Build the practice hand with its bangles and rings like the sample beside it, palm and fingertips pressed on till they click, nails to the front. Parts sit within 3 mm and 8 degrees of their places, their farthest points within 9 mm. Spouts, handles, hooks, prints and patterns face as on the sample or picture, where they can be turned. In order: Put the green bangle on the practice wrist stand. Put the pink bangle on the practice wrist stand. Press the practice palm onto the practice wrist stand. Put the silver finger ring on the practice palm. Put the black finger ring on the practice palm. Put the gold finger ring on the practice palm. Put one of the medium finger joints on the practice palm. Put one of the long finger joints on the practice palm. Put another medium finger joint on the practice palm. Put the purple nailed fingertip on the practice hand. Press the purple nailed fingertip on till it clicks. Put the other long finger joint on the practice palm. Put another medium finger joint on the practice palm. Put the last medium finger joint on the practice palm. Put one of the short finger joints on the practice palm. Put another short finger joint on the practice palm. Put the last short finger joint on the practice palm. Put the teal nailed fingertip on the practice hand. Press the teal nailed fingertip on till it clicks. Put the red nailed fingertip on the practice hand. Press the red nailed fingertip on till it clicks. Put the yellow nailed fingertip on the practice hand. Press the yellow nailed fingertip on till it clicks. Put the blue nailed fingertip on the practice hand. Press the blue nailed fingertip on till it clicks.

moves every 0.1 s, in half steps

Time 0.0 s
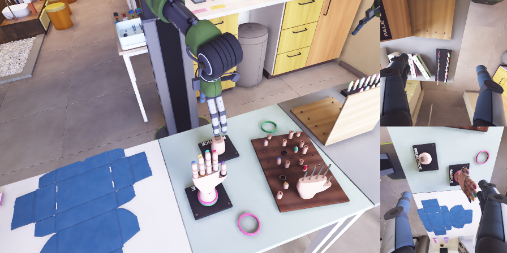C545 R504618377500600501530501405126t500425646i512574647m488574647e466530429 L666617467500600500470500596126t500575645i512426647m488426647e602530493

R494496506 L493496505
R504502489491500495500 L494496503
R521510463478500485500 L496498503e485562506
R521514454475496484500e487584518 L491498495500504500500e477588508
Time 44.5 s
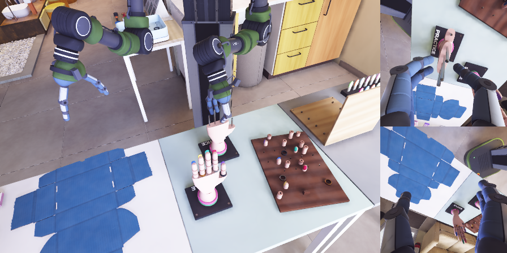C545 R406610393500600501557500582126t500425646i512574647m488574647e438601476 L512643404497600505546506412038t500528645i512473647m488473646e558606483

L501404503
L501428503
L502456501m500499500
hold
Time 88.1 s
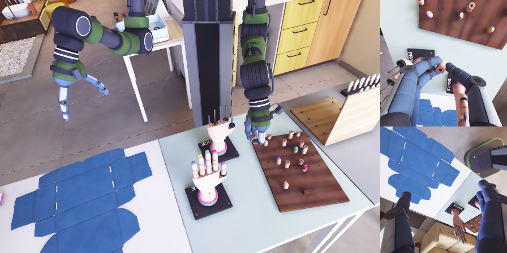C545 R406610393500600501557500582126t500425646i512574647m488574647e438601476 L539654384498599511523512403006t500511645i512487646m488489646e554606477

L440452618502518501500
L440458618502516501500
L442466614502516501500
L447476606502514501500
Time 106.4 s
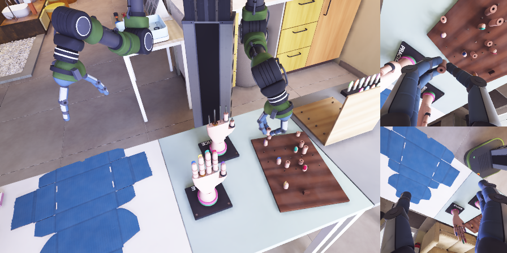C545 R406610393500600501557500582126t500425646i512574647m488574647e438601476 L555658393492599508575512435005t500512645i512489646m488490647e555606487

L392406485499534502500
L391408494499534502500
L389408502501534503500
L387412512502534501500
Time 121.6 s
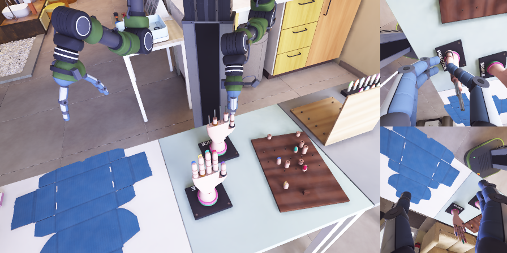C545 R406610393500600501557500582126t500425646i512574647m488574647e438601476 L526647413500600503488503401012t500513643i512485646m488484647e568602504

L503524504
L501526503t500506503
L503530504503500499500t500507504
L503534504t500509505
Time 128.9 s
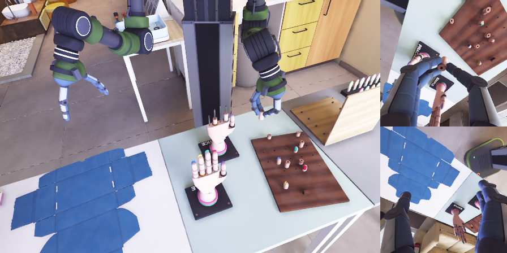C545 R406610393500600501557500582126t500425646i512574647m488574647e438601476 L550639398492599508571511430006t500512644i512488646m488490646e556606487

L374430516501536503500
L372434515502534501500
L377440515502530501500
L382452514502526501500
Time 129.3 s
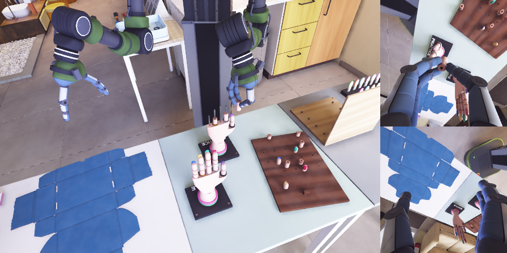C545 R406610393500600501557500582126t500425646i512574647m488574647e438601476 L527627400494599510554512417006t500512644i512488646m488490646e555606479

L405470513501518503500
L431488509
L461498508499504502500
hold
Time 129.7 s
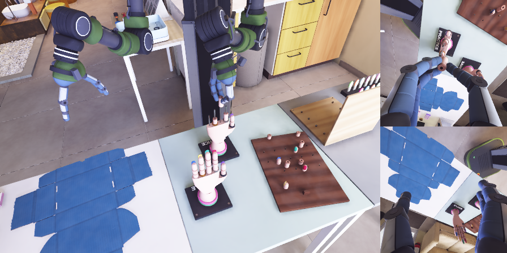C545 R406610393500600501557500582126t500425646i512574647m488574647e438601476 L514623401495599511547512413006t500512644i512488646m488490646e551606474

hold
hold
L500500500
hold
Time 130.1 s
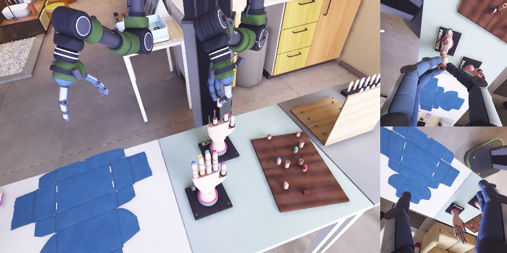C545 R406610393500600501557500582126t500425646i512574647m488574647e438601476 L513623402494599510547512412006t500512644i512488646m488490646e551606474

L501500503502500501500
L504500509503502502500
L507502513
L509504517503504502500
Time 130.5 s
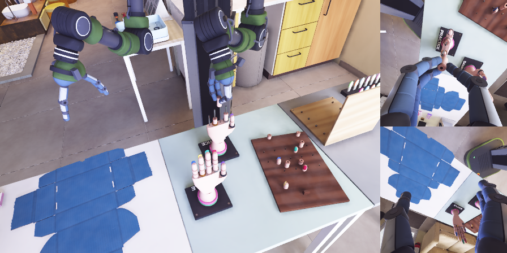C545 R406610393500600501557500582126t500425646i512574647m488574647e438601476 L513624402494599512546513412006t500512644i512488646m488490646e552606475

L507506516503504504500
L505506512
L502510508
L502512505
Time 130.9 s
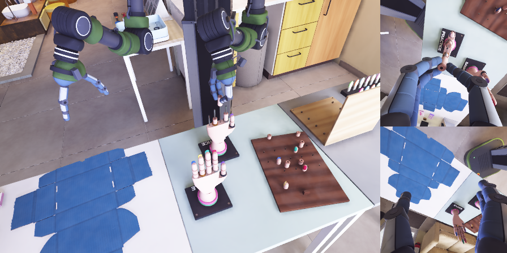C545 R406610393500600501557500582126t500425646i512574647m488574647e438601476 L514625404492599513545515412006t500512644i512488646m488490646e553606477

L501514503
hold
hold
hold
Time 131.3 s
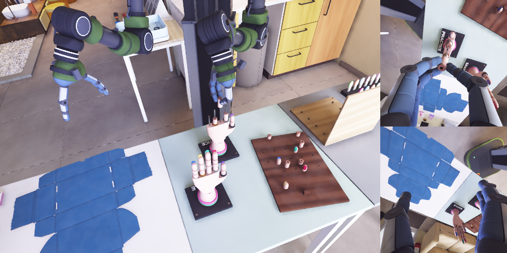C545 R406610393500600501557500582126t500425646i512574647m488574647e438601476 L514627404492599513544515412006t500512644i512488646m488490646e554606477

hold
L501516503t500493498i500506498m500505498
L501538503t500494498i500505498
L501568503t500495498i500504498m500504498
L502588501500500500500t500495499i500504499m500503499
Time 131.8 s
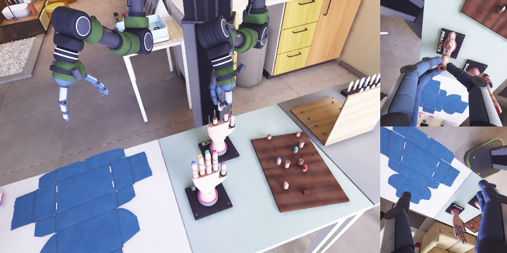C545 R406610393500600501557500582126t500425646i512574647m488574647e438601476 L514632404493599513545515412006t500512645i512488646m488490646e555606479

L501588503t500496499i500503499
L501572503
L501546503
hold
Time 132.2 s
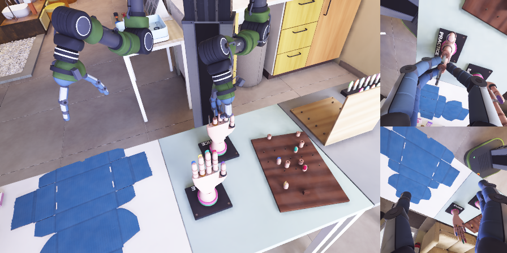C545 R406610393500600501557500582126t500425646i512574647m488574647e438601476 L514643404493599514545515412007t500512645i512488646m488489647e557606482

Lm500503499
hold
Lt500497499
hold
Lt500498499i500502499m500501499
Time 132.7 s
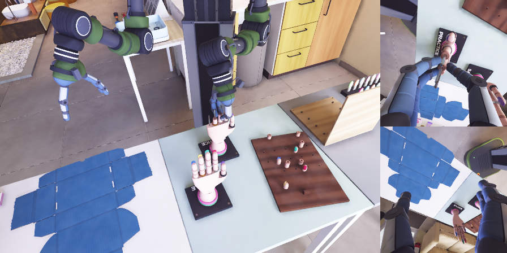C545 R406610393500600501557500582126t500425646i512574647m488574647e438601476 L514645404492599513544515412007t500513645i512488646m488489646e557606483

L502504501t500499500i500500501m500500501
Lt500501500i500498500m500498500
Lt500503500i500497500m500497500
L501494503t500504499i500496499m500496500
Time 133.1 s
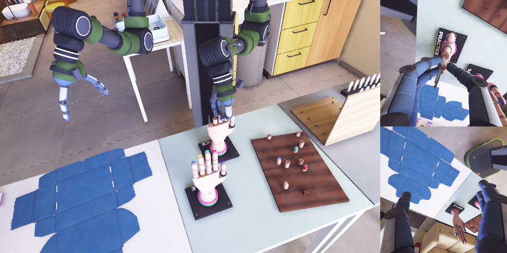C545 R406610393500600501557500582126t500425646i512574647m488574647e438601476 L514645404492599513544515412010t500514645i512486647m488488646e557606483

L501476503t500508500i500492500m500490501
L501448503t500510500i500490500m500485501
L501420503m500490500
L508414502t500505500m500495500
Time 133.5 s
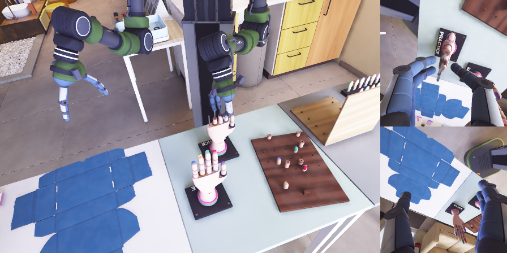C545 R406610392500600501557500582126t500425646i512574647m488574647e438601476 L514639404492599513545515412030t500524645i512477647m488476646e556606482

L522424501
L550452501501498498500
L582484498501494498500
L608516496500492500500
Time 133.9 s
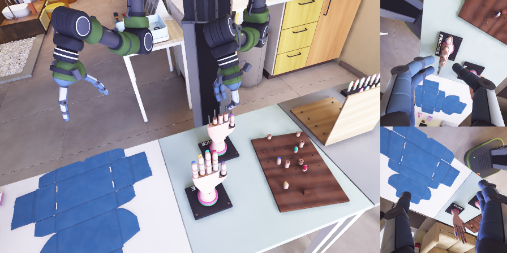C545 R406610393500600501557500582126t500425646i512574647m488574647e438601476 L520630404493599513545515412034t500526645i512475647m488475646e556606481

L624540496498490499500
L628554497498488499500
L628564497498488499500
L626570496499488497500
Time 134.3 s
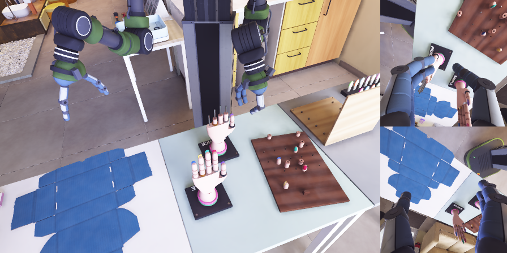C545 R406610393500600501557500582126t500425646i512574647m488574647e438601476 L540637403491599513551515415034t500526645i512475647m488475646e558606490

L626576497497488496500
L624578496497488496500
L623580498497488498500
L621582497497488498500
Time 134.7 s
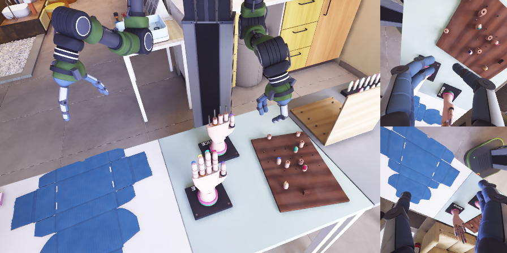C545 R406610393500600501557500582126t500425646i512574647m488574647e438601476 L560649402491599512556514419034t500526645i512475647m488475646e555605495

L619586496497488498500
L618588495499488497500
L617590497499488497500
L610590496499488497500
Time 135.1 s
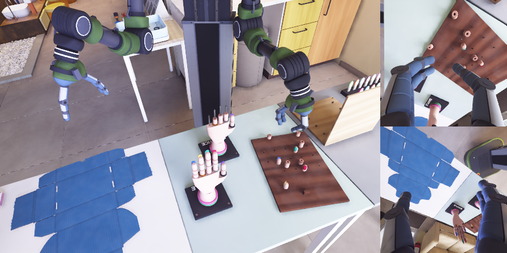C545 R406610393500600501557500582126t500425646i512574647m488574647e438601476 L577662401491599511561514422034t500526645i512475647m488475646e551605493

L605590497497490496500
L587582496497492496500
L564568500
L539548499
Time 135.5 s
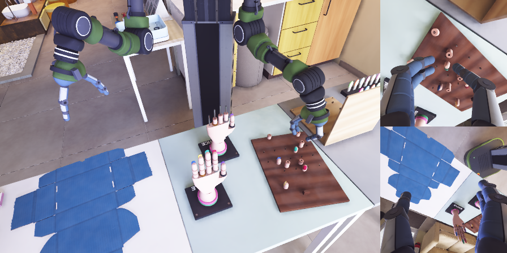C545 R406610393500600501557500582126t500425646i512574647m488574647e438601476 L594677400491599509566513426034t500526645i512475647m488475646e551606486

hold
L506512501
hold
hold
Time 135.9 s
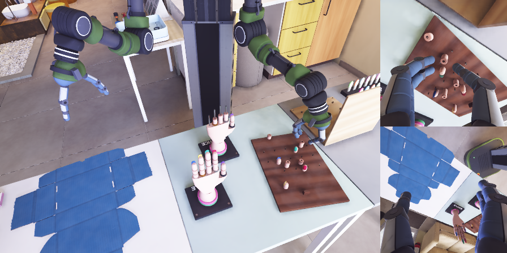C545 R406610393500600501557500582126t500425646i512574647m488574647e438601476 L597681400492599509566512426034t500526645i512475647m488475646e552606485

hold
L499506502t500497500i500504500m500504500
L501516503t500496500i500505500
L501528503i500505500m500505500
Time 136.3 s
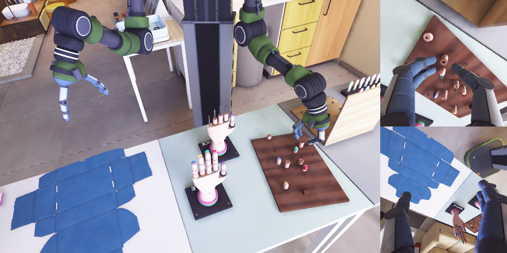C545 R406610393500600501557500582126t500425646i512574647m488574647e438601476 L597682401492599509566512426028t500523645i512478647m488478646e552606485

L501536503t500496500i500505500m500505500
L499534502t500496500i500505500m500504500
L499526502t500496500i500505500m500505500
Lt500496500i500505500m500505500
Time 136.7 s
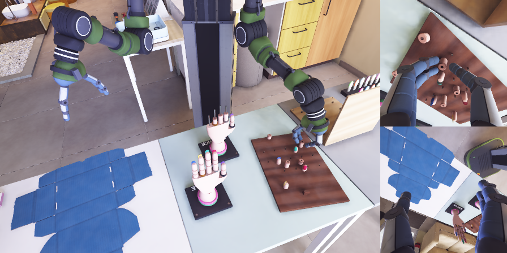C545 R406610393500600501557500582126t500425646i512574647m488574647e438601476 L597687400492599509566512426018t500519645i512484647m488483646e553606483

Lt500496500i500505500m500505500
L502502501t500496500i500505500m500505500
Lt500496500i500505500m500505500
Lt500496500i500505500m500505500
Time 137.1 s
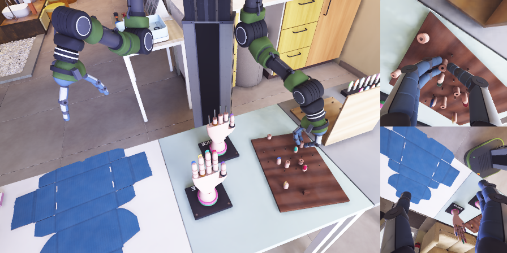C545 R406610393500600501557500582126t500425646i512574647m488574647e438601476 L597688400492599509566512426009t500514645i512489647m488489647e553606483

L499496502t500501500i500501500m500505500
L499484502t500498499i500502499m500502499
L496468503t500493497i500505497m500504497
L483448502t500490496i500506497m500505497
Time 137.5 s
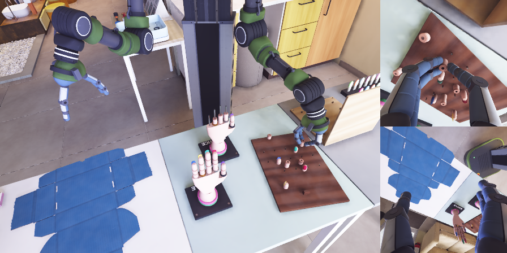C545 R406610393500600501557500582126t500425646i512574647m488574647e438601476 L596685400492599509566512426007t500514645i512490646m488490646e552606484

L464432503500502500500t500493497i500504498m500504498
L436420503500506500500i500505499
L417412501500508500500t500494498i500505498m500505498
L401408504502510501500t500493498i500507498m500506498
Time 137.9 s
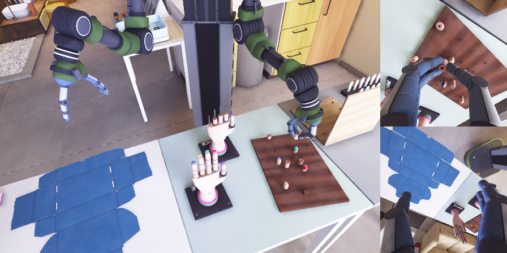C545 R406610393500600501557500582126t500425646i512574647m488574647e438601476 L586673400493599509564512424006t500513644i512490646m488490646e551606489

L395408503501512503500t500492497i500508497m500507498
L391410503501514503500t500491497
L389412502499514502500m500507497
L388414503500514500500
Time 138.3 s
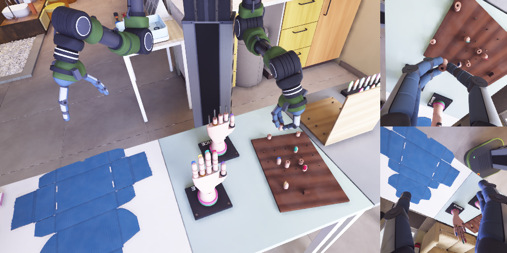C545 R406610393500600501557500582126t500425646i512574647m488574647e438601476 L569658400494599510558512419005t500513645i512490646m488490646e552605495

L386416502499514502500
L385418504501514503500
L383420503501512503500
L382422502502512501500
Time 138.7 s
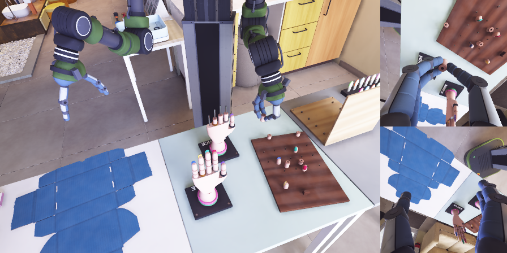C545 R406610393500600501557500582126t500425646i512574647m488574647e438601476 L550645401494599510552512415005t500513645i512490646m488490646e556605494

L380422501502514501500
L380424501502514501500
L377428502501514503500
L374434503501512503500
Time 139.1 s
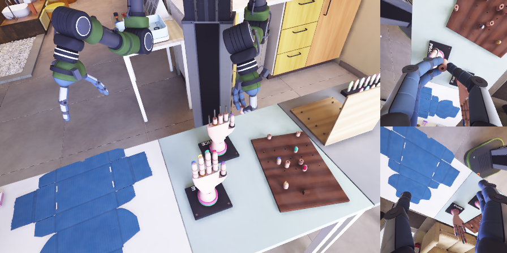C545 R406610393500600501557500582126t500425646i512574647m488574647e438601476 L531633400495599511545512412005t500513645i512490646m488490646e557606486

L374440503501512503500
L381454504502512501500
L392470504502510501500
L420494503
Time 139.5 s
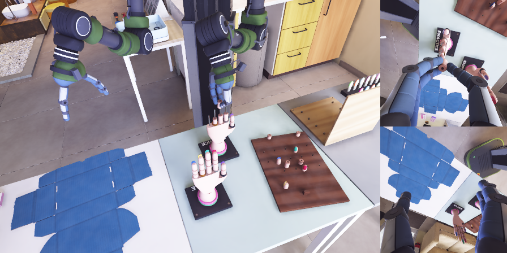C545 R406610393500600501557500582126t500425646i512574647m488574647e438601476 L512626400496599511539512409005t500513645i512490646m488490646e552606475

L448514503
L476518502
hold
hold
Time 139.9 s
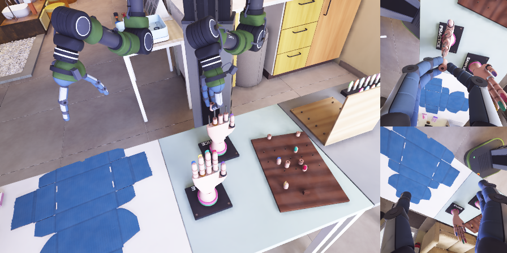C545 R406610393500600501557500582126t500425646i512574647m488574647e438601476 L507628400495599512539513409005t500513645i512490646m488490646e550606473

hold
hold
L503500506498500499500
L508500511
L512502516497500498500
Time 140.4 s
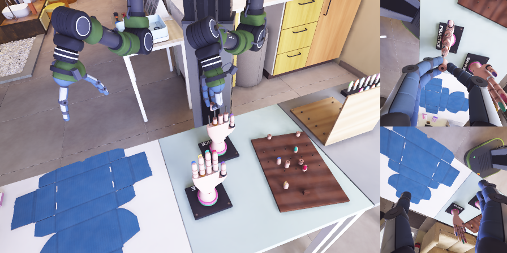C545 R406610393500600501557500582126t500425646i512574647m488574647e438601476 L507629401496599511539512409005t500513645i512490646m488490646e551606474

L513504517497500498500
L511506513
L507508508
L503512506498500499500
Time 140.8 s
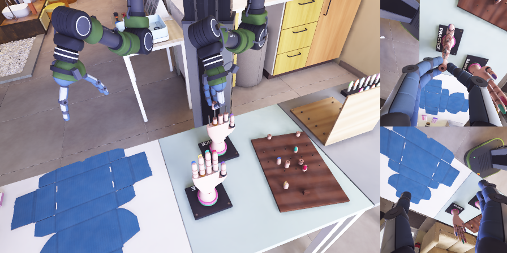C545 R406610393500600501557500582126t500425646i512574647m488574647e438601476 L509630403496599510539510408005t500513645i512490646m488490646e553606476

L501514503
L501510503
hold
hold
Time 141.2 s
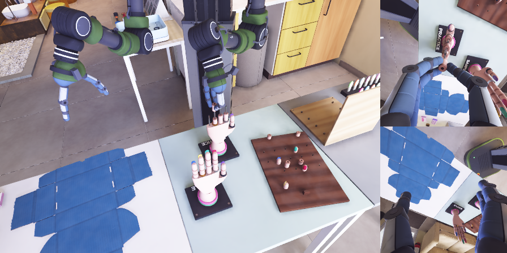C545 R406610393500600501557500582126t500425646i512574647m488574647e438601476 L509631403497600509539510408005t500513645i512490646m488490646e553606477

hold
L502518501t500492497i500507497m500506498
L502536501t500494497i500506497m500504498
L501552503t500495498i500505498m500504499
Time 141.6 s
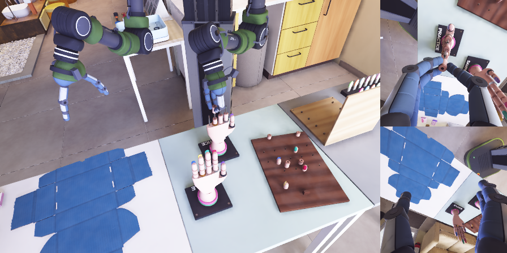C545 R406610393500600501557500582126t500425646i512574647m488574647e438601476 L509635403497599510539510408006t500513645i512490646m488490646e554606478

L501554503i500504499m500503499
L501540503t500496499
Li500504499
Lt500497499m500503499
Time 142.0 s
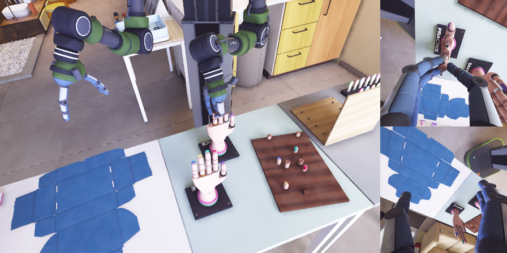C545 R406610393500600501557500582126t500425646i512574647m488574647e438601476 L509641403497599510539510408007t500513645i512490647m488490646e555606480

hold
Li500503499
hold
Lt500498499i500502499m500501499
L502500501t500499500i500501500m500501500
L502502501t500501500i500498500m500498500
Lt500503500i500497500m500497500
